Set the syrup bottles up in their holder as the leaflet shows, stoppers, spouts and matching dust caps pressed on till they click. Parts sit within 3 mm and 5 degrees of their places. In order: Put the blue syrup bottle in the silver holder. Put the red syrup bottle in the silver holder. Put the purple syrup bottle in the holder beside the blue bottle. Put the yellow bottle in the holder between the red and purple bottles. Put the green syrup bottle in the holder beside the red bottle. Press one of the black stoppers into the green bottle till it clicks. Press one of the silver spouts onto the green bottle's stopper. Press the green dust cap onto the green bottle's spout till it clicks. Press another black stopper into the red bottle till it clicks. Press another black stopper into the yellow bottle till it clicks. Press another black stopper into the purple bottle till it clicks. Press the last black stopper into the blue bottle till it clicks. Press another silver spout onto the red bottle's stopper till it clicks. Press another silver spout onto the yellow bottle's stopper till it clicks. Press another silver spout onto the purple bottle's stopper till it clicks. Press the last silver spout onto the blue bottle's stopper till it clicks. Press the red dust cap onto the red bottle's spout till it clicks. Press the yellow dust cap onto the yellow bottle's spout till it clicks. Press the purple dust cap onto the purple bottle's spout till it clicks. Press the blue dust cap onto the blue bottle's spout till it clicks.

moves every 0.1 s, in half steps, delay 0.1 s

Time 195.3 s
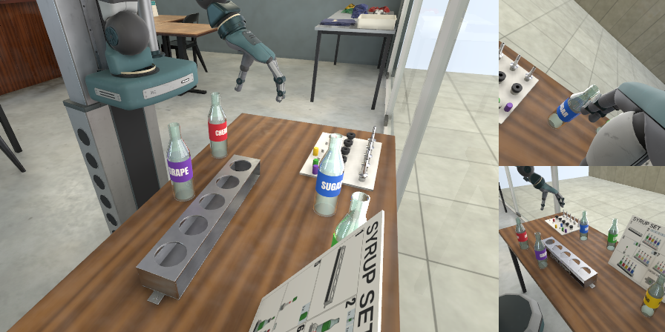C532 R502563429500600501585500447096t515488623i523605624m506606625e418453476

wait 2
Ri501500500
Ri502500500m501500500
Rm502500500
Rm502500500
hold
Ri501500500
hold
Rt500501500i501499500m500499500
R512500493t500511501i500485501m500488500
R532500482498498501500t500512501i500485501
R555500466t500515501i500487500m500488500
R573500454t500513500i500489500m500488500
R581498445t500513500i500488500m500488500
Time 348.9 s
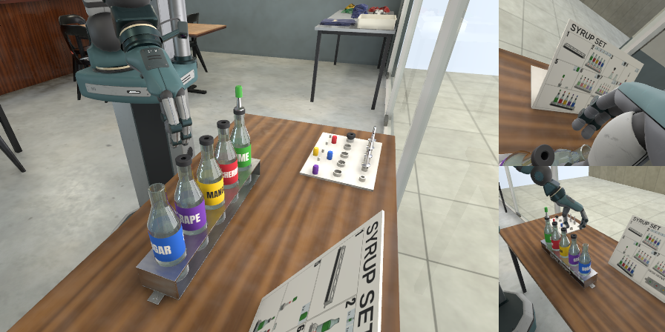C532 R465560372500600500548500412042t515518624i524575625m506575625e411462461

B469500500
B484500501
B495500504
B500500512
B501500525
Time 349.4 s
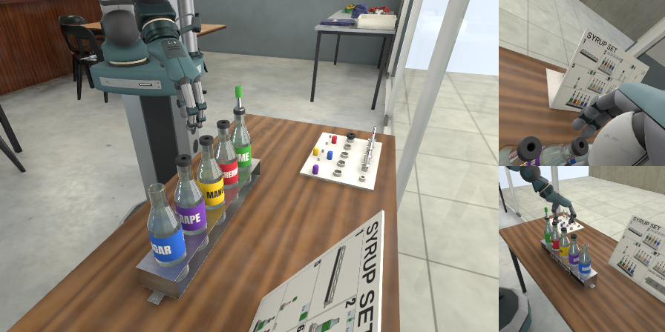C532 R468560386500600500549500413042t515518624i524575625m506575625e414462474

R502498504500500500500 B500500539
R503498502 B500500550
R502500501 B500500560
B501500568
B500500575
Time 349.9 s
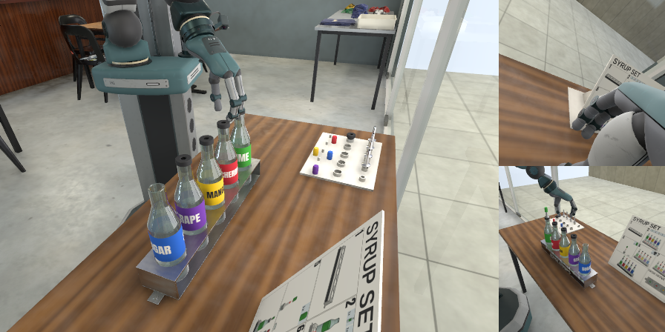C532 R487561397500600500561500420042t515518624i524575625m506575625e421462477

R501500501 B500500579
B500500580
B500500581
B500500579
B500500575
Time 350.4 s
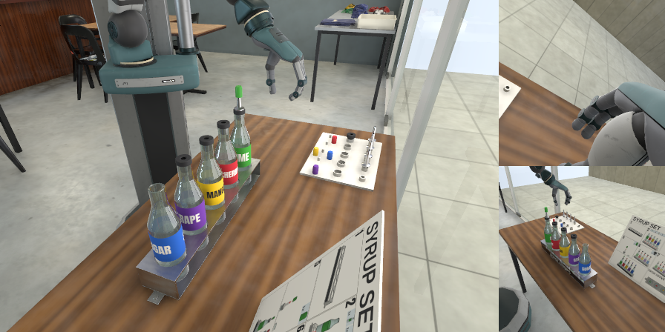C532 R519561426500600500580500440042t515518624i524575625m506575625e433462485

B500500567
B500500558
R499498498 B500500549
B500500538
R499500498 B500500525
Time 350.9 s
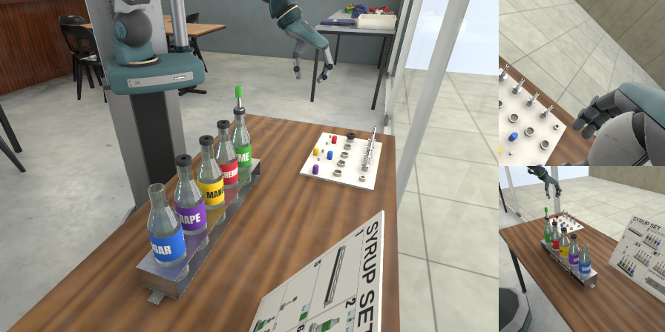C532 R538561457500600500592500461042t515518624i524575625m506575625e441462494

B500500511
R499500498
hold
hold
hold
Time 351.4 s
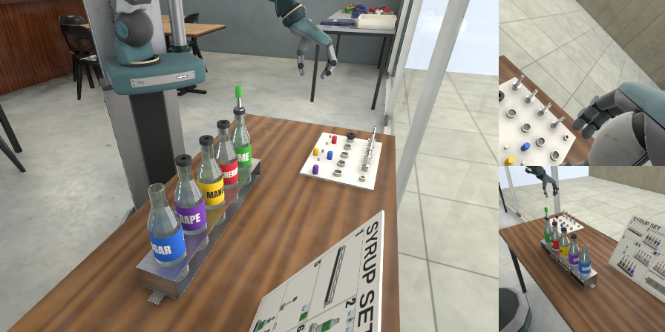C532 R541561463500600500594500465042t515518624i524575625m506575625e442462496

R500502500
R500514500e500514500
R500530500e500530500
R500546500e502544499
R500554500e504546499
R498552501e504546499
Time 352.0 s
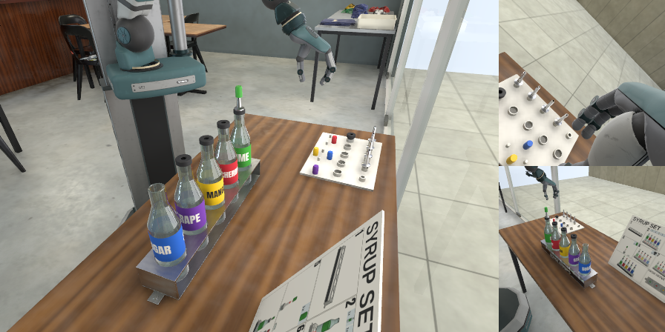C532 R541566463500600500594500465042t515518624i524575625m506575625e442467496

R500544500e500542500
R500540500e500542500
R500540500e498542501
R500532500e494540502
R500516500e494526502
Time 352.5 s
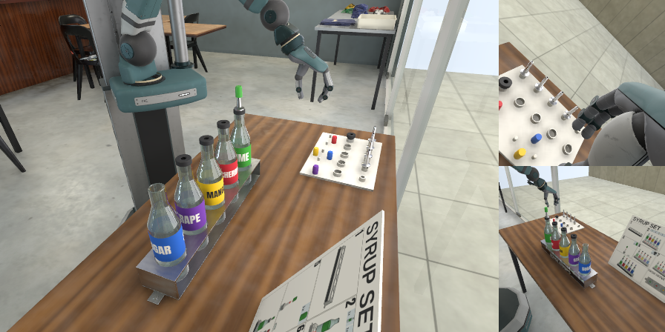C532 R541578463500600500594500465042t515518624i524575625m506575625e443478496

hold
hold
hold
hold
E499500
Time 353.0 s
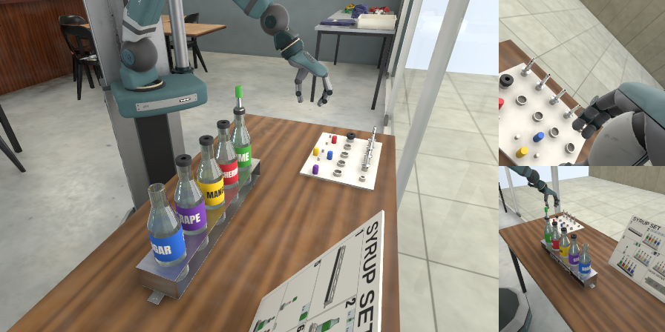C532 R541580463500600500594500465042t515518624i524575625m506575625e442482496

E484495
E455486
E420475
E395468
E387465
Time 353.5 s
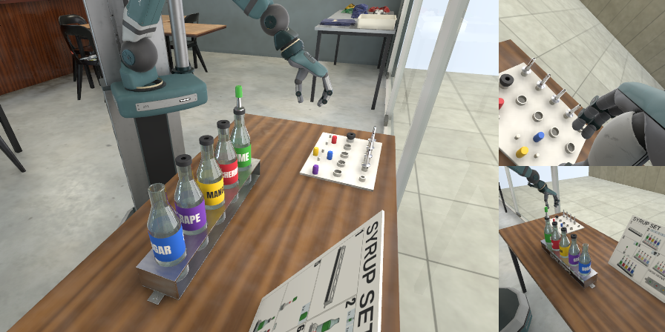C532 R541580463500600500594500465042t515518624i524575625m506575625e442482496

E400469
E431479
hold
hold
hold
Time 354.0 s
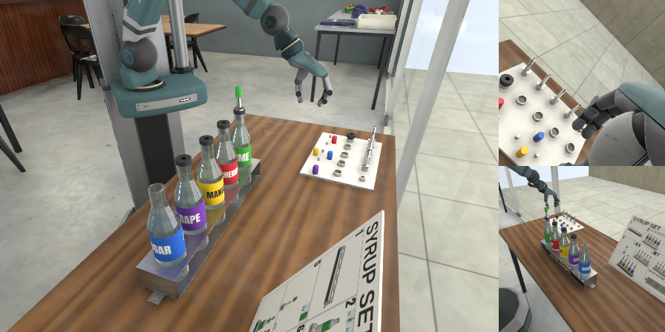C532 R541580463500600500594500465042t515518624i524575625m506575625e442482496

hold
hold
hold
R522506514500496500500t500502500i500498500m500498500
R546516529500492500500t500505500
R569532541500488500500t500501500i500501500m501500500
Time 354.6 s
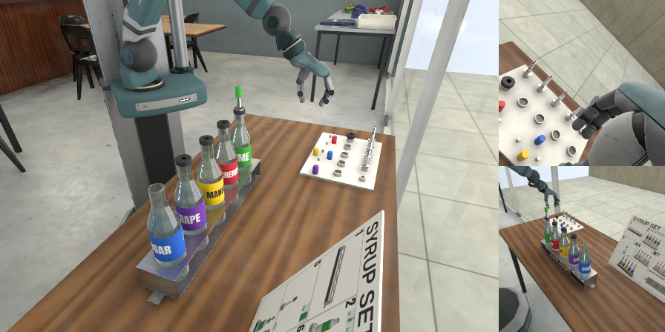C532 R544581465500600500594500466040t515519624i524574625m506575625e443482496

R579544548500486500500t500506499i500498500m500497499
R583552552500486500500t500499500i500499500m500499500
R585556553500486500500i500499500
R585560553500488497500
R583560552500490497500
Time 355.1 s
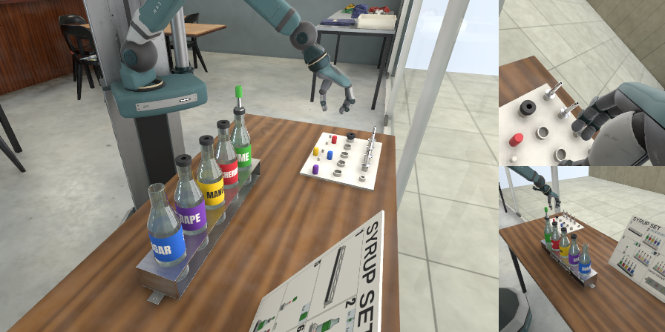C532 R564593476499600500598501478037t515521624i524573625m506573625e460493496

R582560551501490498500
R576560549501490498500
R560556540500492497500
R541546528
R520526513
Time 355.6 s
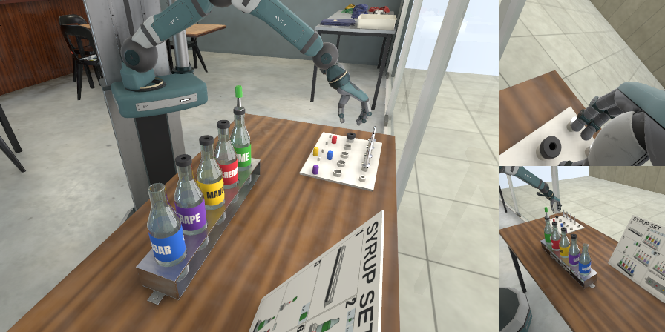C532 R583608488499600500599501486037t515521624i524573625m506573625e477511499

hold
R500500503
R499498502500500500500
hold
R500500500
R500504500
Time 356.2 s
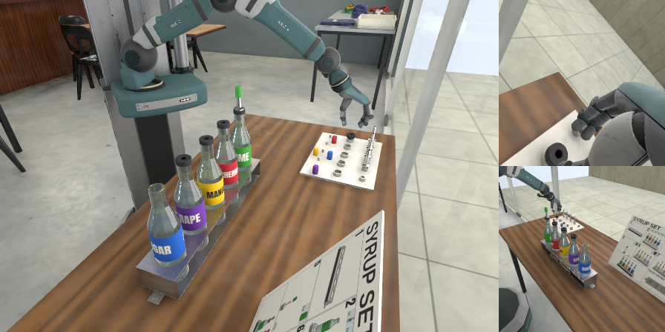C532 R584611489500600500599500486037t515521624i524573625m506573625e479515499

R501524498t500505500i500498500m500498500
R501546498t499500500i500501500m500500501
R501550498t500505499i500498500m500498499
R500540500t500499500i500499500m500499500
R500522500t500499500i500499500m500499500
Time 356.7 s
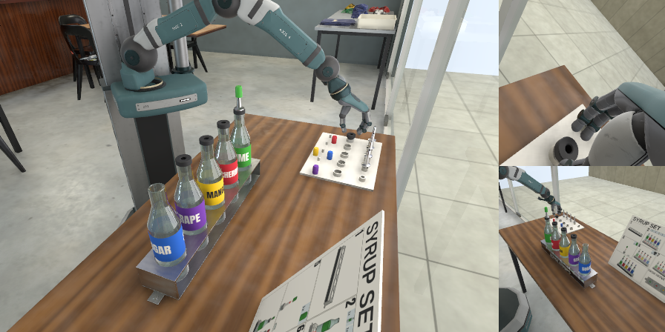C532 R585618489499600500599501486035t515523624i524573625m506572626e481519499

Rm500501500
hold
hold
Rt500504500i500496500m500496500
hold
Rt500504500i500496500
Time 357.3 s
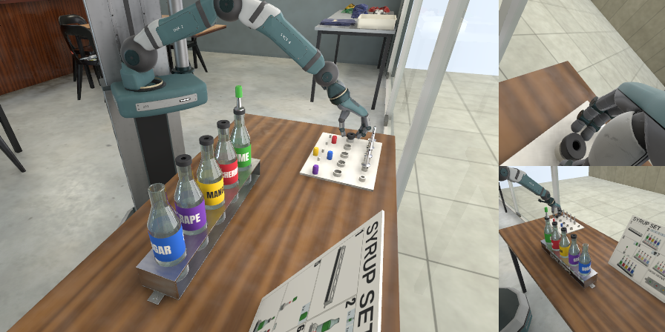C532 R585621489500600500599500486034t515523624i524571625m506572625e482520499

Rt500504500i500496500m500496500
Ri500496500m500496500
Rt500504500i500496500m500496500
Rt501512497i499495499m500495498
Rt503526491i498489496m499490495
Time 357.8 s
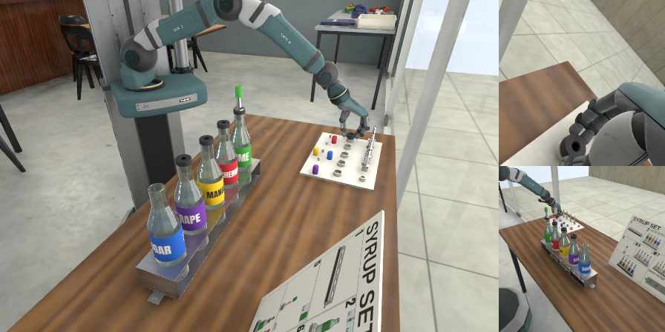C532 R585621489500600500599500486024t515527624i524566625m506566625e482520499

R498484499t503531488i498486495m499487494
R497458498t503526490i498487495m499489495
R485432484500502500500i498485496m500488496
R466422462500506500500t503524492i498486496m500489496
R447426441500510500500t502522492
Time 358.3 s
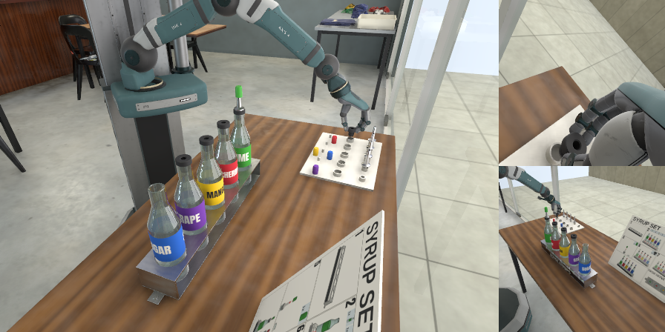C532 R584613488500600500599500486020t515530624i524566625m506565624e479515499

R435436430500514500500t502520493i498487496m500490496
R428448422500516500500t502518494i498489497m500491497
R426458418500516503500t502517495m500492497
R424464414500516503500t502516495i499490497m500493497
R424468414499518502500t502515496
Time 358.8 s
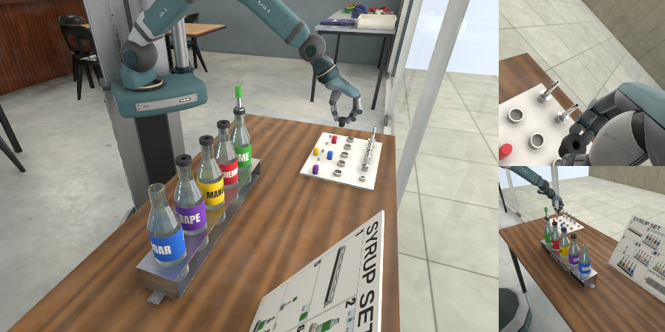C532 R567598470501600500597499474021t515530624i524566625m506565625e466499493

R423468413500518500500t502515496i499491498m500493498
R423470413500520500500
R423470413500520503500m500494498
R423470413500520503500
R421468412499520502500t502514496i498492498
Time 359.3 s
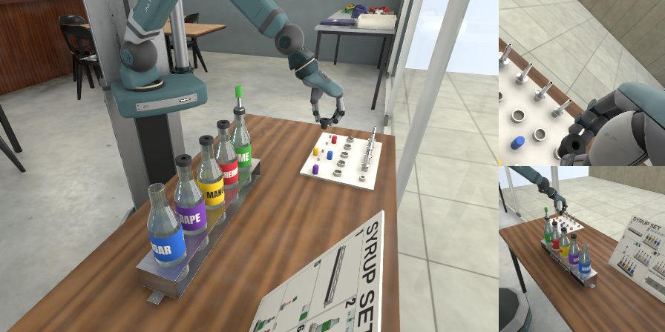C532 R548590449501600500591500458021t515529624i524566626m506565625e453489488

R421470412499520502500t502513497m500495498
R421470412499522502500t502512497i499493498
R421470412500522500500
R421470412500522500500
R421470412499522502500
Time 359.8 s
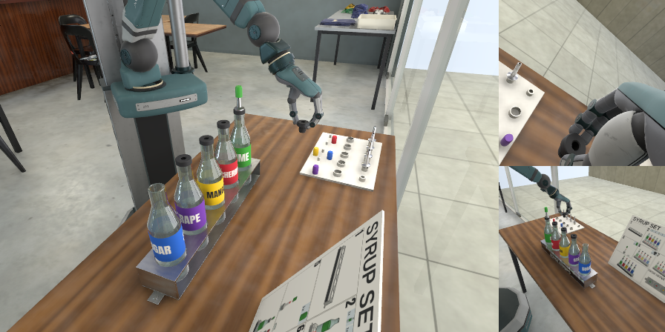C532 R528582427500600500581500442022t515528624i524566626m507565625e441484485

R421470412499522502500
R420468413499522502500
R418468412500522500500
R418470412500522500500
R420470413500522500500
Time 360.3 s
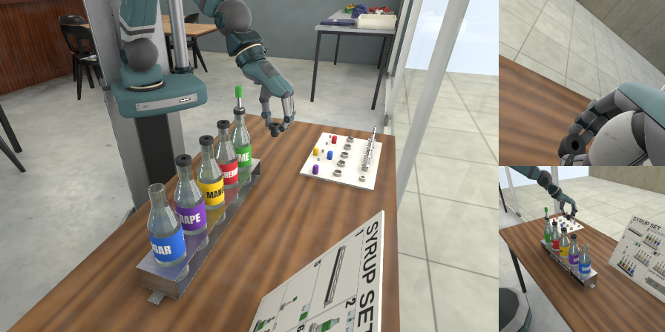C532 R509574406500600500568500427022t515528624i524565626m507565625e432481482

R420468413500522500500
R418468412499520502500
R420470413499520502500
R420472413500520500500
R420472413500520500500
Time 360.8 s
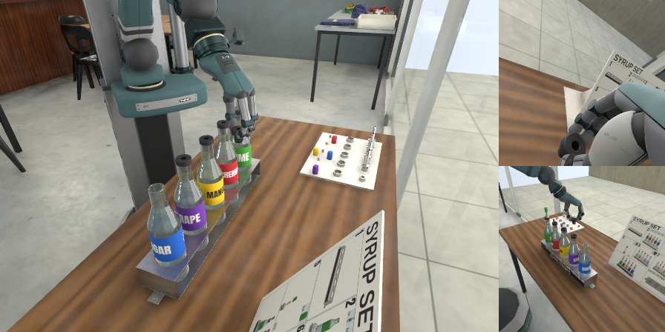C532 R489566384500600500553500415022t515528624i524565626m507565625e427482477

R418474412500520500500
R417478414500520500500
R417490414500518500500
R419502415499518502500
R431520429497514500500
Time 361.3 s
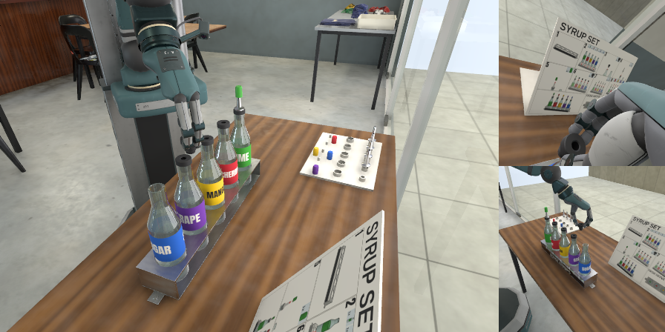C532 R469560362500600501537501407022t515528624i524565626m507565625e423486467

R453538453497510500500
R475536477
R490520490500502500500
hold
hold
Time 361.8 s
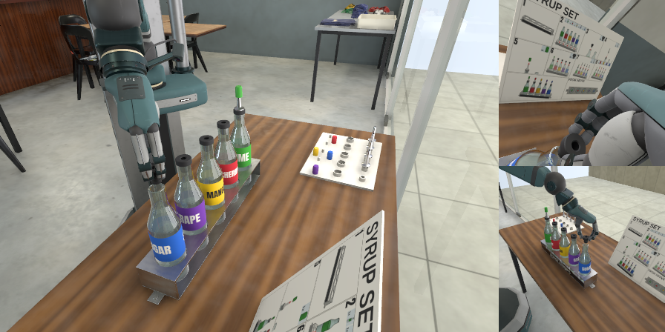C532 R459567351500600500530500404022t515528624i524565626m507565625e422490459

hold
R496504502
R496510502
R496514502
R499518502500500500500
R500518500
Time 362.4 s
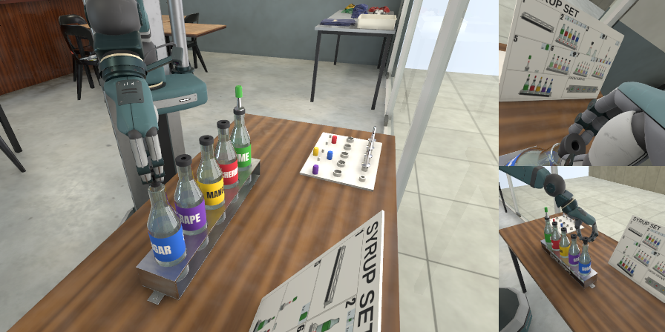C532 R458568352500600500529500404022t515528624i524565626m507565625e421490459

R500518500
R498518499
R498518499
hold
R500504500
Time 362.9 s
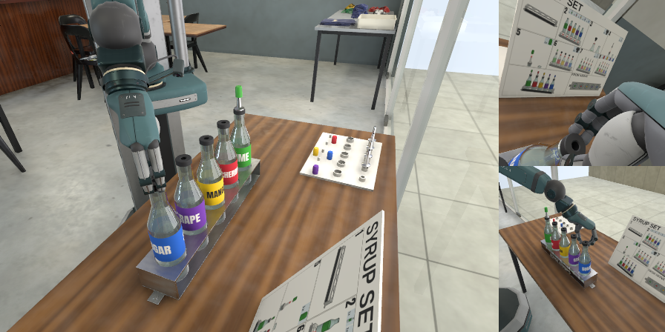C532 R458573352500600500529500404022t515528624i524565626m507565625e422491458

hold
hold
Rt501509498i499495498m500497499
Rt500503500i500498500m500499500
R500502500t500499500i500501500m500501500
Rt500497500i500503500m500503500
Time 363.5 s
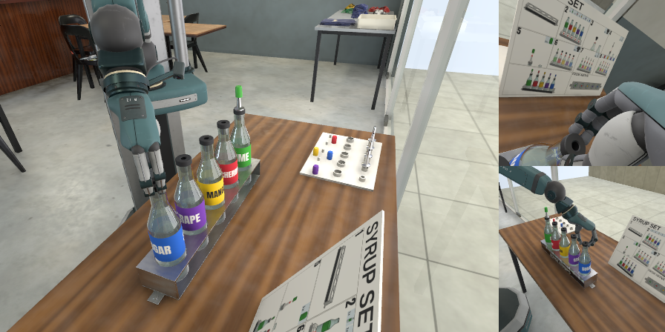C532 R458574352500600500529500404023t515528625i524566625m507565625e422492458

Rt500496500i500504500m500504500
hold
Rt500498500
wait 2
R500498500
R500494500
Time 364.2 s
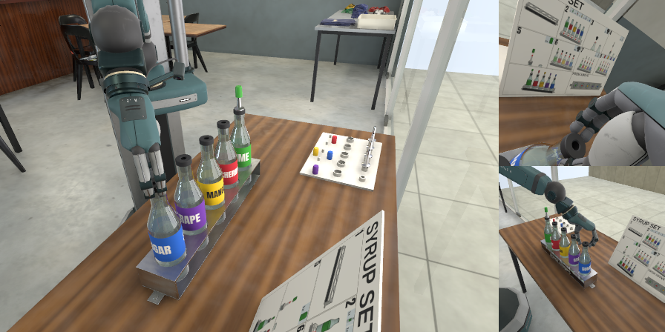C532 R458574352500600500529500404031t515524625i524570626m507569625e422492458

R500484500
R500476500
R500480500
hold
hold
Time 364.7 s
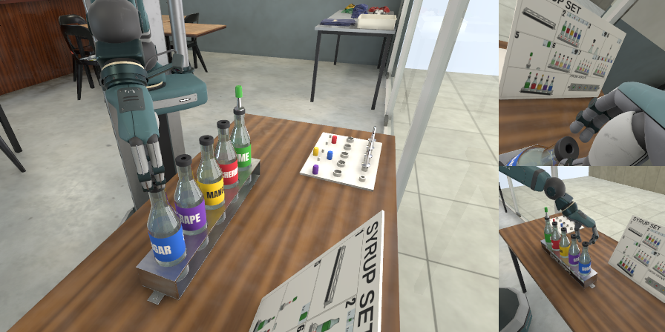C532 R458570352500600500529500404031t515524625i524570626m507569625e422491459

hold
R500496500t500513500i499487500m500488500
R500494500t501510498i499494499m499495499
Rt500505500i499495500m500496500
R500500500t500504500i500495500m500495500
R500504500t500501501i500495500m500496500
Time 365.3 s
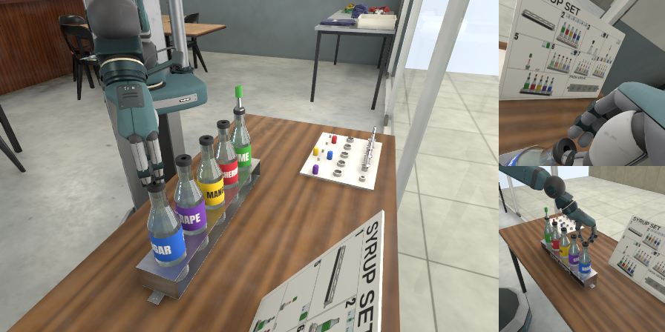C532 R458569352500600500529500404015t515533624i523562625m506563625e421491459

R500506500t500504500m500495500
R500506500t501510497i499493498m499495498
R498506499t502521492i498489496m499490495
R499514502t500504499i500498499m500498499
R499522502t499494502i501504501m501503502
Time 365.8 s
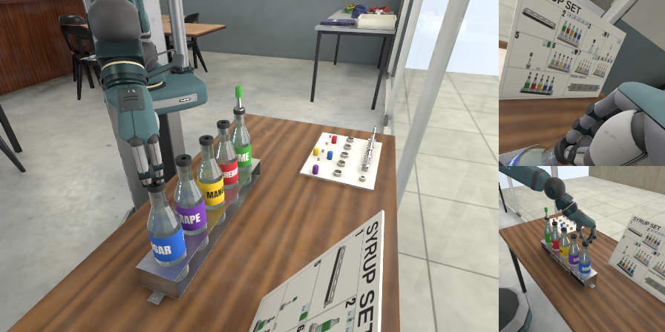C532 R458571351500600500529500404000t516542622i523553624m506555624e422491458

R499524502
R500528500t500492503i501505502
Rt499491503i501506503
R500524500t499489503i502507503m500504502
R500506500t499488504i502508503
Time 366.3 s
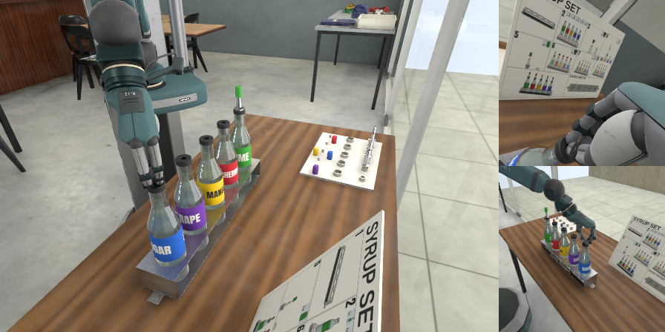C532 R458571351500600499529499404000t515543622i523553624m506555624e422491458

R499488502t500487504i502510503m500505503
R500484500t500488503m500504502
Rt500497500i500502500m500500499
Rt500504499i499497499m500498499
Rt500506499i499496499
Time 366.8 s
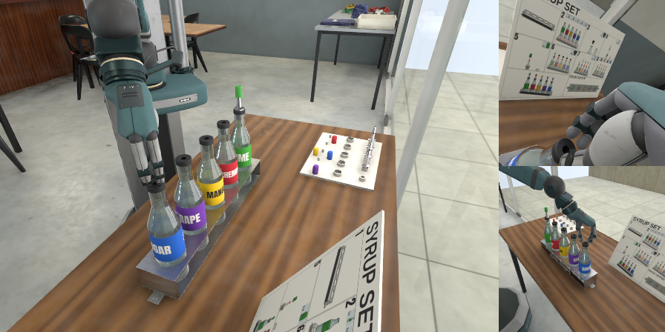C532 R458569352500600500529500404016t515530626i525562627m506559626e421491459

R502496501t500499499i500503499m500505500
R513484510500498500500t500495499i500506499m500508499
R529472521500494500500m500507500
R555480541500488500500t500496500
R576496556500484500500
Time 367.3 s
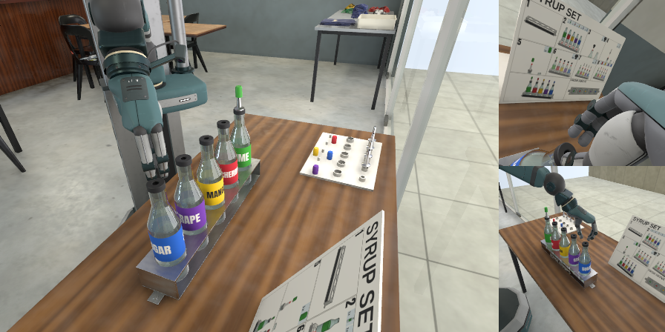C532 R461566353500600500531500405019t515530624i524564625m506564625e422489461

R590512564500482500500
R591518565500482500500
R591522565500480500500
R590526567500480500500
R591528565501482498500
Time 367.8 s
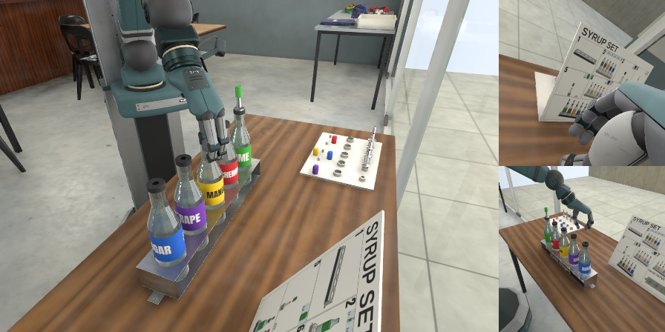C532 R482569369500600499546500411022t515528625i524565625m506565625e427487467

R591528565501482498500
R591528565502480501500
R590528567500480500500
R590528567500480500500
R590528567501482498500
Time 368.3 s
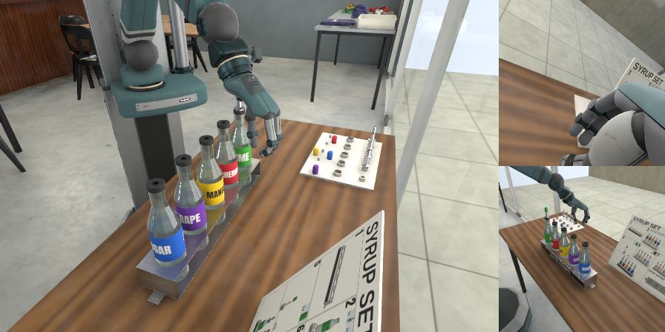C532 R504576385499600500561500421022t515528625i524565625m506565625e435488470

R591528565501482498500
R591530565500480500500
R590528567500480500500
R589528568501482498500
R590526567501482498500
